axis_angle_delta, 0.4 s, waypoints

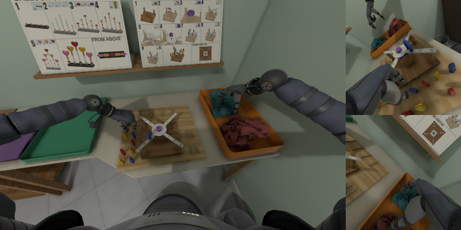R 564 -285 221, 0 1 -100, 95 32 0, 92, tips 15 -7 124, 24 101 125, 6 100 125, -10 40 66, -21 40 60. L 489 234 103, 0 0 -100, -17 98 0, 8, tips 15 -30 124, 16 -63 125, 6 -43 74, -10 -40 66, -22 -39 59. Base. Head 0 49. Camera 129 1 631, 66 0 -75, 0 -100 0

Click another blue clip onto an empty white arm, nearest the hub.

right position: -0.1 -0.1 0.0; gripper: 9.3; thumb: 0.0 0.0 0.0; middle: 0.0 0.0 0.0; little: 0.0 0.0 0.0
left position: 0.0 -0.1 -3.9; rotation: -0.28 -0.44 -0.86 0.4; gripper: 0.8; thumb: 0.0 0.0 0.0; index: 0.0 0.0 0.0; middle: 0.0 0.0 0.0; ring: 0.0 0.0 -0.1; little: 0.0 0.0 -0.1
base: 0.0 0.0 0.0
